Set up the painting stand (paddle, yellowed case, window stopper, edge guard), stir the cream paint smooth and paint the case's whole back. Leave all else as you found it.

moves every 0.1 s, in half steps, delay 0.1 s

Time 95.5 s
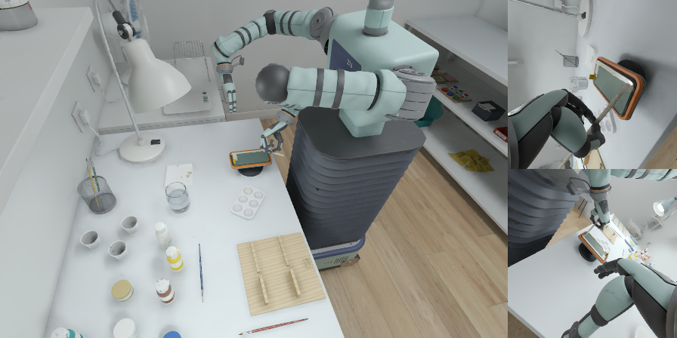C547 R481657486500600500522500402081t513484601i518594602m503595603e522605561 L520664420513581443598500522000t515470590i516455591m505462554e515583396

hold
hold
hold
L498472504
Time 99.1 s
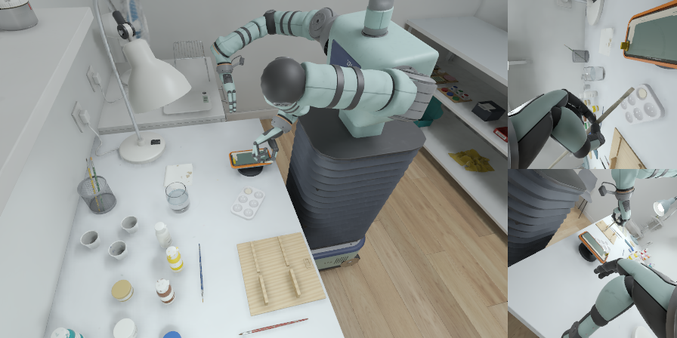C547 R481657486500600500522500402081t513484601i518594602m503595603e522605561 L515651398509578438599501516000t515470590i516455591m505462554e517569373

L549528550509490499500e493518575
L528520527
L510506508
L503498499500500500500
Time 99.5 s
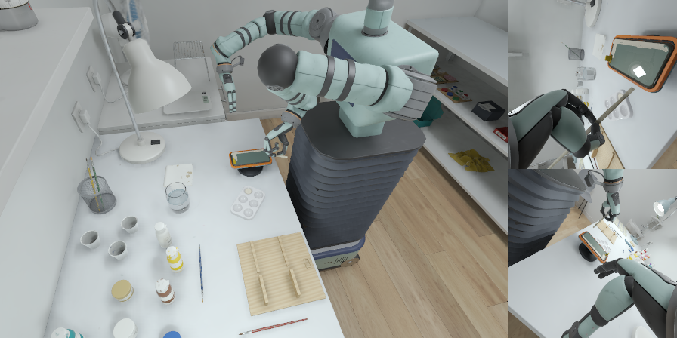C547 R481657486500600500522500402081t513484601i518594602m503595603e522605561 L523655407513581443598500522000t515470590i516455591m505462554e515569388

hold
L502498505
L496506531
L491514555500502500500
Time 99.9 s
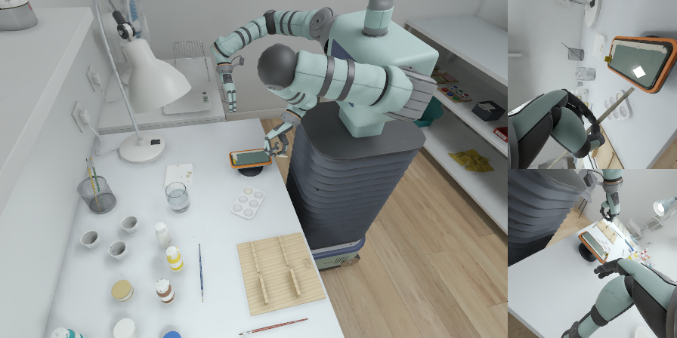C547 R481657486500600500522500402081t513484601i518594602m503595603e522605561 L523656408513581443598500522000t515470590i516455591m505462554e515569389

L488518566e500530548
L489518563e501534539
L498524527502502501500t499497499i501504497e499534517
L498530488
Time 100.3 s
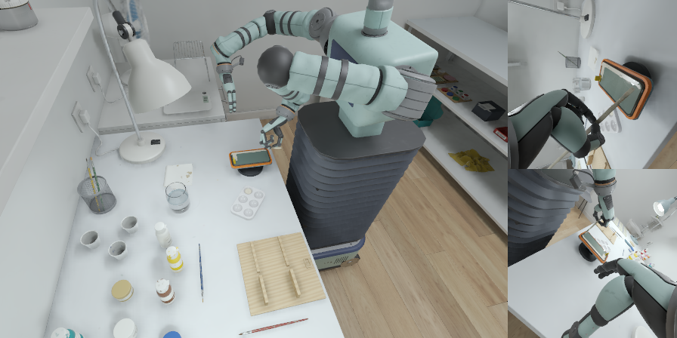C547 R481657486500600500522500402081t513484601i518594602m503595603e522605561 L520660422513581442598500521000t515470590i516455591m505462554e516575400

L463520474
L421504476e492524436
L403498478e494528430
L401496477e499528439
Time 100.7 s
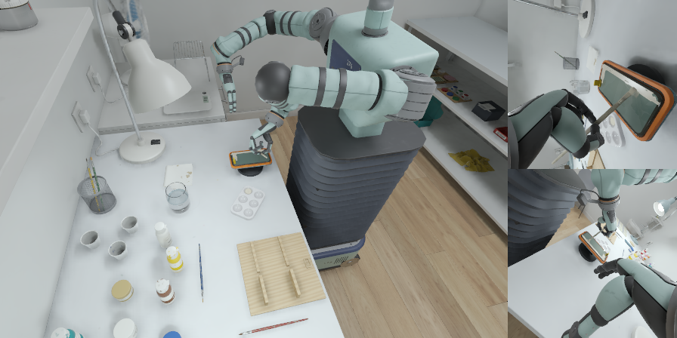C547 R481657486500600500522500402081t513484601i518594602m503595603e522605561 L508664417513581443598499521000t514470590i516455591m505462554e514580392

L403496478e502528449
L410496476e503530460
L447496482e502520475
L490496492
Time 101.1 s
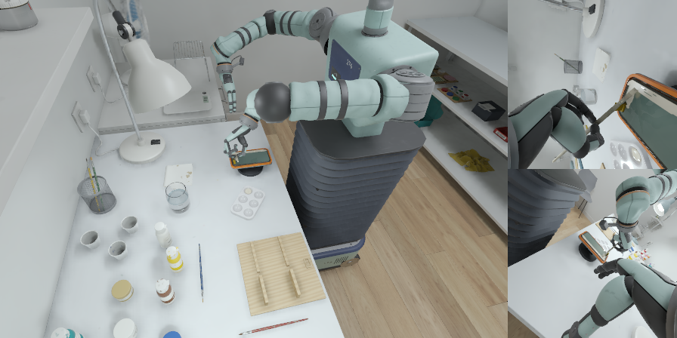C547 R481657486500600500522500402081t513484601i518594602m503595603e522605561 L488664413513581442598499521000t514470590i516455591m505462554e514586381

L543498505
L584496517
L599496521
L604496521e501480556
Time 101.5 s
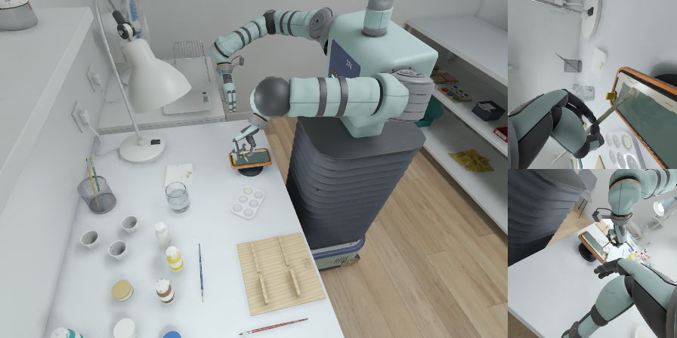C547 R481657486500600500522500402081t513484601i518594602m503595603e522605561 L499664415512581443598500520000t514470590i516455591m505462554e514584383

L602496520e503484562
L595498517e507486563
L560498507e506492539
L516496498e500500504
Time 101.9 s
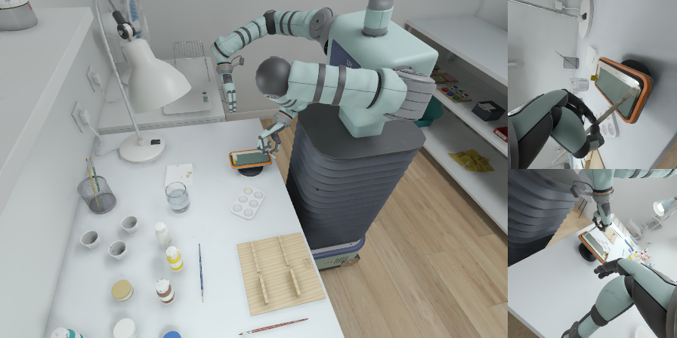C547 R481657486500600500522500402081t513484601i518594602m503595603e522605561 L519664419511581443598500520000t514470590i516455591m505462554e515579396

L463498489e495510465
L421498483e493520437
L405498478e497524434
L404498476t502497499i501504498e500528442
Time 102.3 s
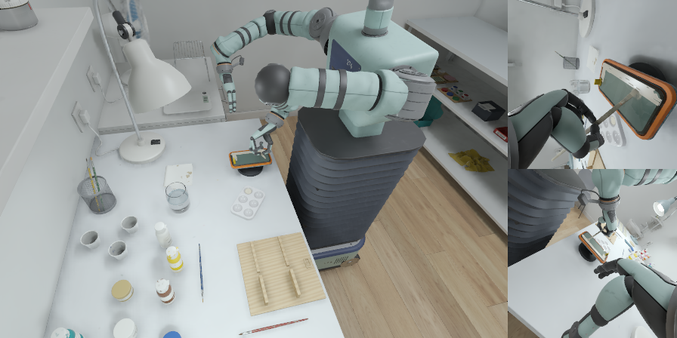C547 R481657486500600500522500402081t513484601i518594602m503595603e522605561 L508664416513581443598499521000t514470590i516455591m505462554e514581391

L403496478e502530449
L410496478e503530460
L450496484
L499496493
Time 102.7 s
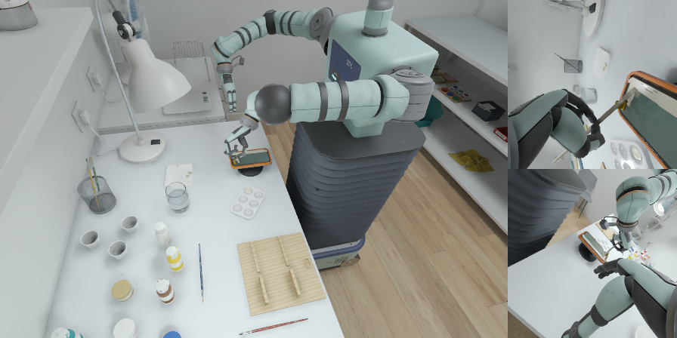C547 R481657486500600500522500402081t513484601i518594602m503595603e522605561 L489664412513581443598499521000t515470590i517456591m505462554e515587380

L547498506
L584496517
L598496520
L598498520e498480551
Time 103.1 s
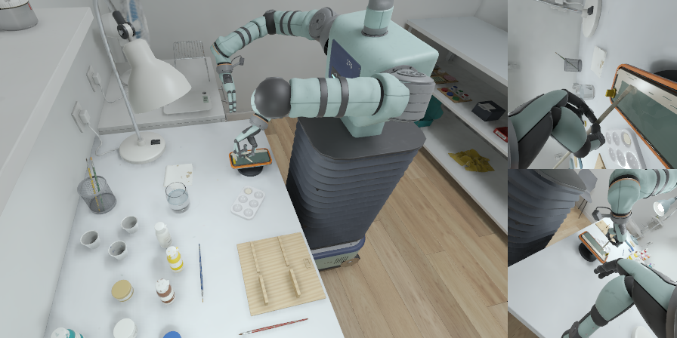C547 R481657486500600500522500402081t513484601i518594602m503595603e522605561 L500664414512581443598500520000t515470590i517456591m505462554e514584382

L598498520e502486559
L592498518e505486562
L559496509e504492538
L516496498
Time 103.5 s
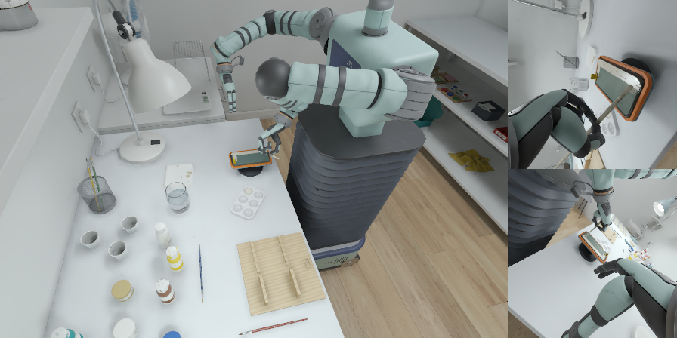C547 R481657486500600500522500402081t513484601i518594602m503595603e522605561 L520664418511581443598500520000t515470590i517456591m505462554e515580395

L464498487
L423498482
L408498477e497526434
L407498479e500532437
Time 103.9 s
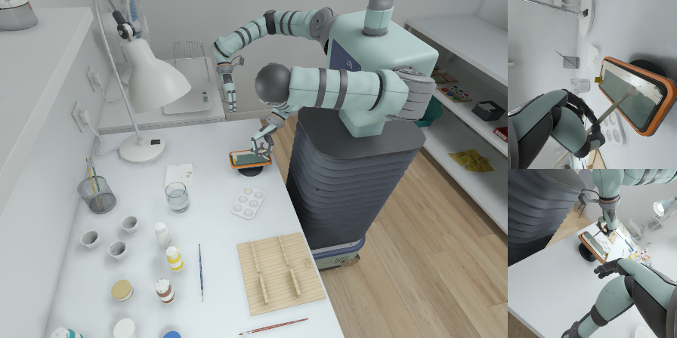C547 R481657486500600500522500402081t513484601i518594602m503595603e522605561 L509664415513581443598500521000t515470590i517456591m505462554e514580390

L407496479e503532450
L413496480e503528460
L448498485e503520477
L492498493
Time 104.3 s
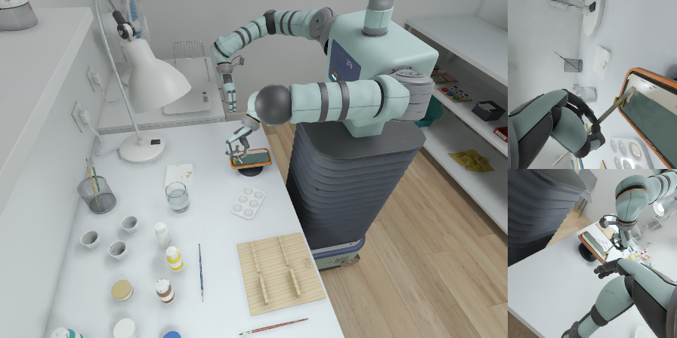C547 R481657486500600500522500402081t513484601i518594602m503595603e522605561 L490664411513581443598499521000t515470590i517456591m505462554e515586379

L541496506
L580498515
L598496520
L600496519e498480553
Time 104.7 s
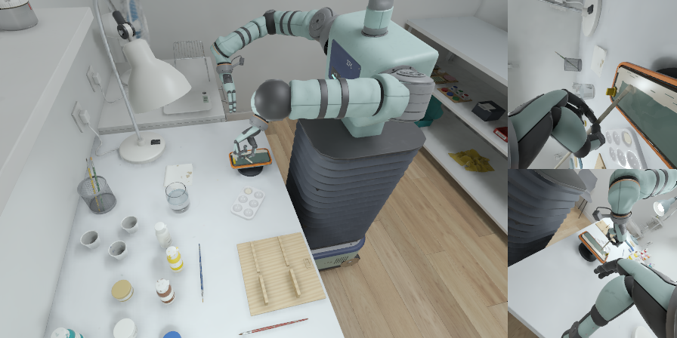C547 R481657486500600500522500402081t513484601i518594602m503595603e522605561 L500664413512581443598500520000t515470590i517456591m505462554e514585381

L598498519e501484561
L590498517e504484564
L559496509e504492538
L518496499
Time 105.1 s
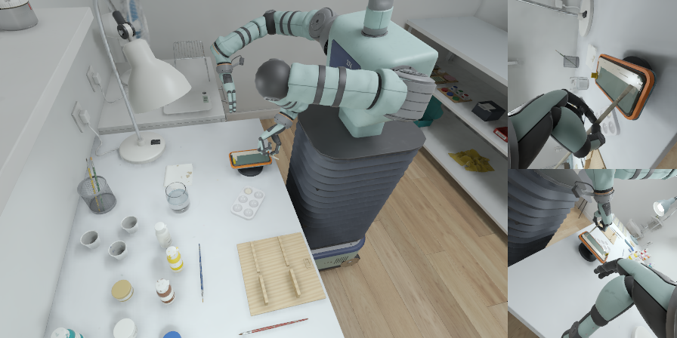C547 R481657486500600500522500402081t513484601i518594602m503595603e522605561 L520664417511581443598500520000t515470590i517456591m505462554e515580394

L464498487
L423500482e495520438
L407498479e498526432
L406498477e501528440
